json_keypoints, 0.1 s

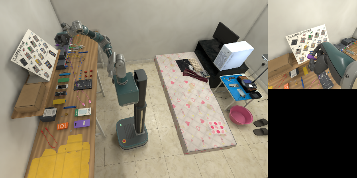R 471 -360 617, 57 40 -71, 63 -77 7, 4, tips 18 34 107, 18 60 108, 6 45 63, -11 44 55, -22 42 51. Base. Camera 137 699 1305, -15 -58 -80, -97 25 -1
{"arm": {"points": [402.5, -408.0, 702.6, 463.5, -350.3, 616.1, 478.6, -368.8, 617.7], "thumb": [17.7, 33.7, 106.7], "index": [18.1, 60.2, 108.3], "middle": [6.3, 45.2, 62.7], "ring": [-10.6, 43.6, 55.4], "little": [-22.4, 41.6, 51.0]}, "base": [0.0, 0.0, 0.000]}

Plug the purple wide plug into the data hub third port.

{"arm": {"points": [399.7, -453.7, 709.7, 462.4, -397.9, 623.3, 474.9, -413.4, 624.6], "thumb": [18.8, 44.3, 100.7], "index": [19.8, 50.2, 102.3], "middle": [6.3, 45.3, 62.2], "ring": [-10.8, 43.7, 55.1], "little": [-22.4, 42.6, 50.0]}, "base": [0.0, 0.1, 0.000]}
